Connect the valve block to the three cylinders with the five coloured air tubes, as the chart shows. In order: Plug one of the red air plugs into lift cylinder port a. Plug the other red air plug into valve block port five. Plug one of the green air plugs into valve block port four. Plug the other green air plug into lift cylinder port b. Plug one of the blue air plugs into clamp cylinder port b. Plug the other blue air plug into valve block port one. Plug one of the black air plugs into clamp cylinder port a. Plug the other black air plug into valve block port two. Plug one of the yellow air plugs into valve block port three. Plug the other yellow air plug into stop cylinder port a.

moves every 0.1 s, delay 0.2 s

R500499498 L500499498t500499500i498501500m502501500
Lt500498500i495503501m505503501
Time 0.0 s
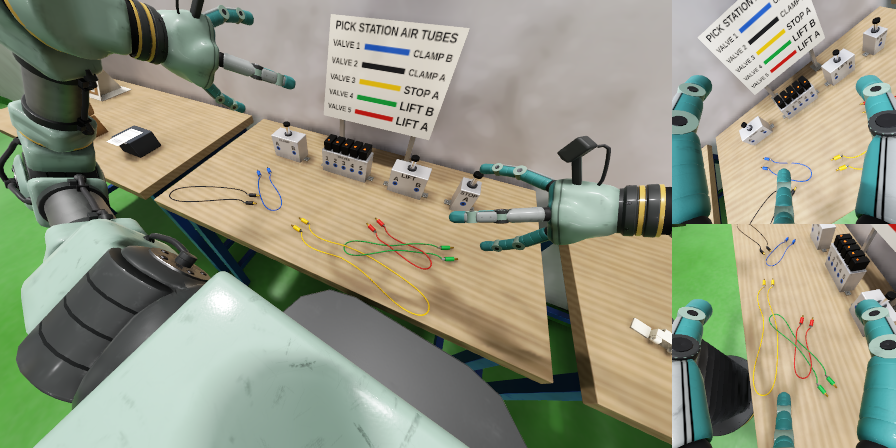C552 R560568314436558551577539551142t500418647i571541647m429541647e625580240 L461532365556547569578499437142t500582647i571459647m429459647e384558318 E533552

Lt500480506i482511506m518511506
Lt500473507i482511505m518511505
L500498498t500473506i482511504m518511504
Lt500469501i481511502m519511502
Lt500466496i481510500m519510500
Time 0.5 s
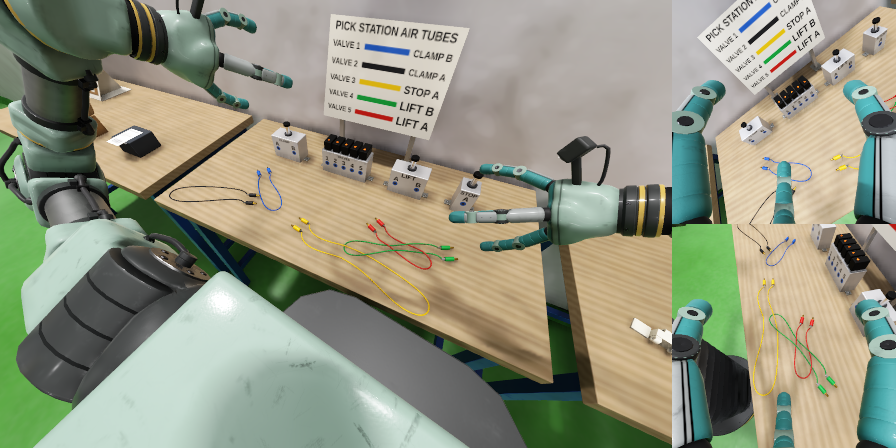C552 R560568314436559550577540551142t500418647i571541647m429541647e625580240 L461532365556547569578499438117t500566651i558467651m442467651e384558318 E533552

Lt500466492i481510499m519510499
Lt500468488i482510498m518510498
Lt500470484i482510496m518510496
Lt500473481i486508496m514508496
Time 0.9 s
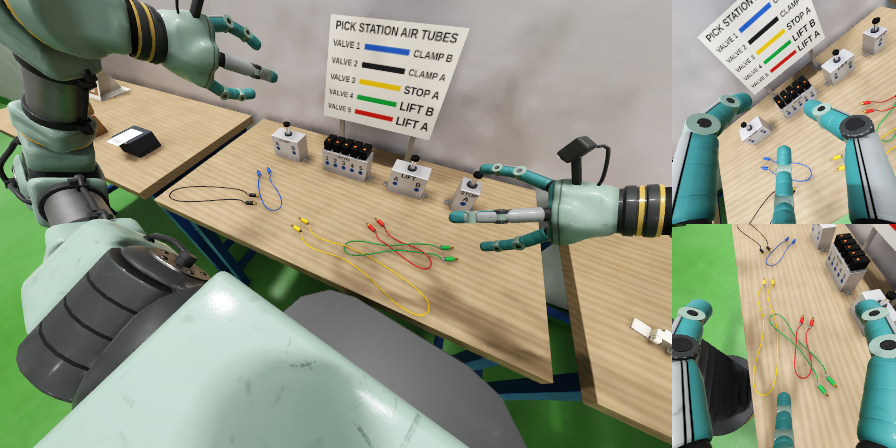C552 R560568314436559550577540551142t500418647i571541647m429541647e625580240 L461532365556547569578499437057t500526650i536479652m464479652e384558318 E533552

Lt500476479i490506496m510506496
Lt500481481
Lt500484484
Lt500487481
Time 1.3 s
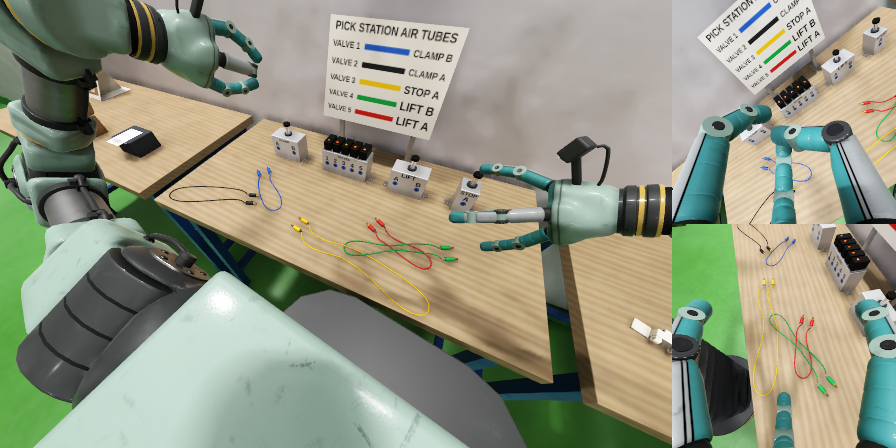C552 R560568314436558550577540551142t500418647i571541647m429541647e625580240 L461532365556547569578499437019t500491629i519489648m481489648e384558318 E533552

Lt500492487
Lt500497493
L500498497t500500496
L500497496t500501496
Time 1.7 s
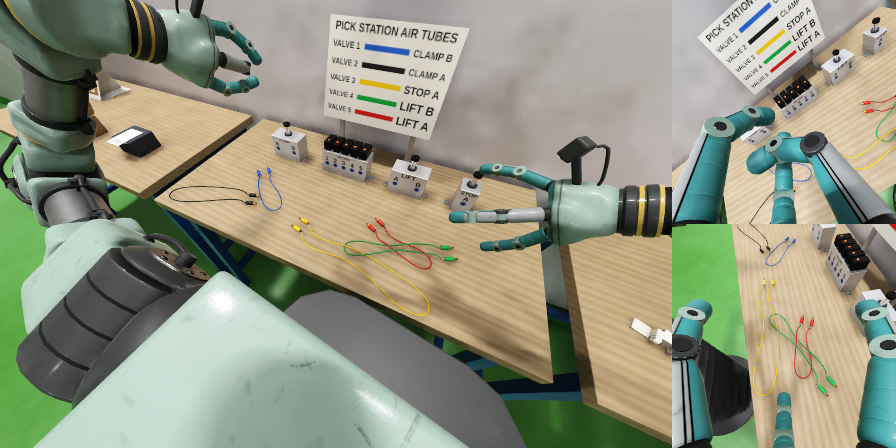C552 R560568314436558550577540551142t500418647i571541647m429541647e625580240 L461532365556547569578499437028t500472606i516490647m484490647e384558318 E533552

Lt500500496
Lt500500496
hold
hold
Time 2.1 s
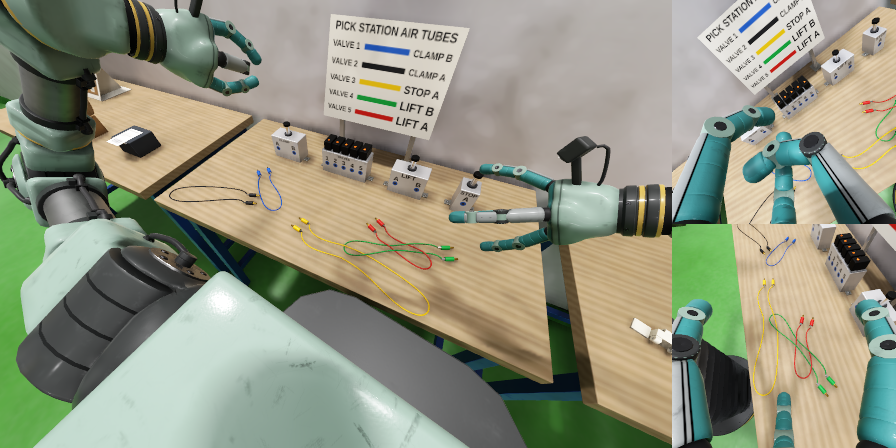C552 R560568314436558550577540551142t500418647i571541647m429541647e625580240 L461532365556547569578499437028t500473602i516490647m484490647e384557318 E533552

hold
Lt500500501e503501503
Le507505507
Lt500500502e511509511
Lt500499502e513511513
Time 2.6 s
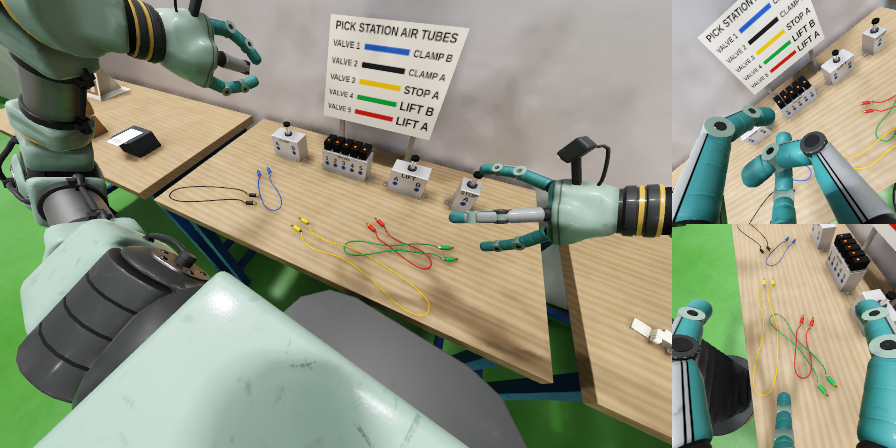C552 R560568314436559550577540551142t500418647i571541647m429541647e625580240 L461532365555547569578499438028t500472600i516490647m484490647e385558319 E533552

Le515510514
Le516511515
Le517510515
Le518511515
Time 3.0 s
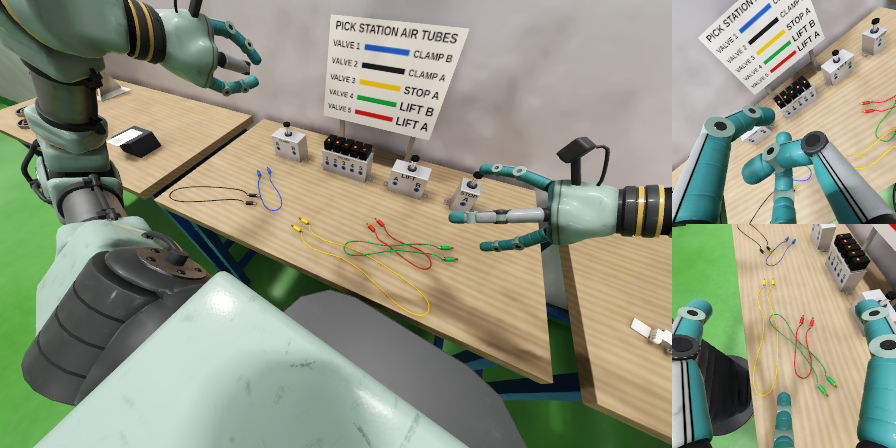C552 R560568314436559550577540551142t500418647i571541647m429541647e625580240 L461532365556547569578499437028t500472602i516490647m484490647e389562323 E533552

L501500498e519508514
L507505499494499502500e512498512
L514512500486498503500e508486511
L524522500481494503500
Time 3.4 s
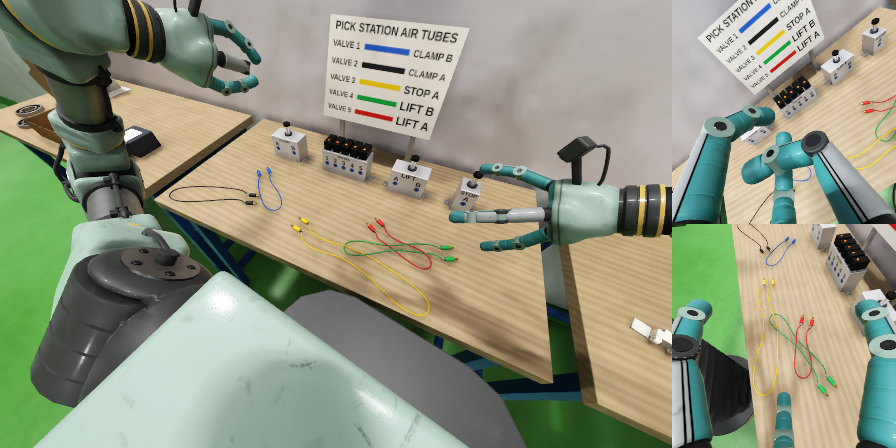C552 R560568314436558550577540551142t500418647i571541647m429541647e625580240 L461532365556547569578499437029t500471602i516490647m484490647e395565328 E533552

L532530498480490503500e508476512
L538538496482486502500e516481516
L540540495484483501500e519482518
L540541495486481499500e527486521
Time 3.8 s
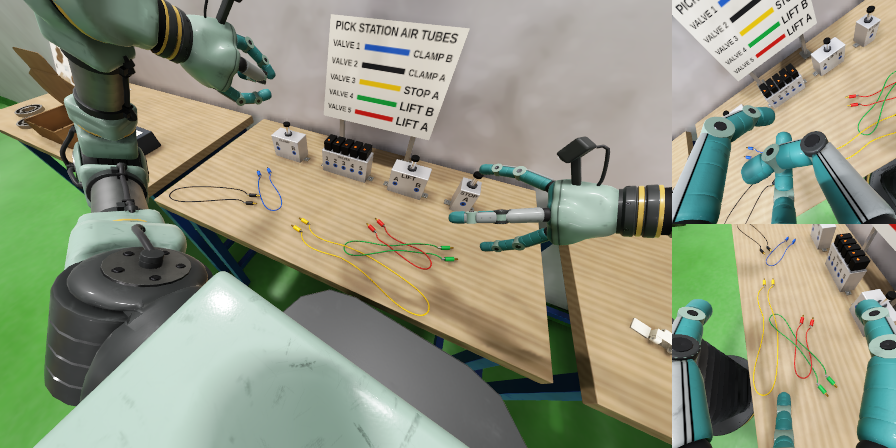C552 R560568314437559550577540551142t500418647i571541647m429541647e625580240 L469541365549562561583489445029t500471602i516490647m484490647e397557332 E533552

L539540496488480498500e531488522
L538539496489479498500e535490524
L537538496490479497500e539491523
L535537497491478497500e540490522
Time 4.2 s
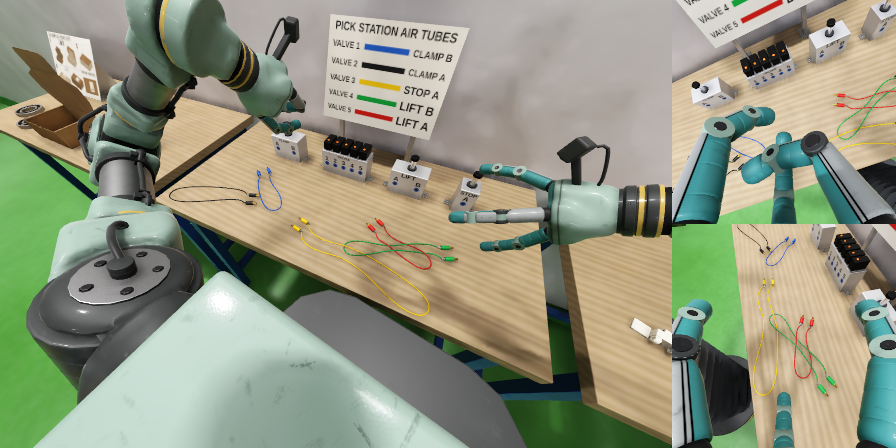C552 R560568314436559550577540551142t500418647i571541647m429541647e625580240 L482555365536572560593481467029t500471602i516490647m484490647e406552339 E533552

L533536497491478497500e538489520
L532535497492478496500e537482517
L530534497493478496500e537480515
L529532498494478495500
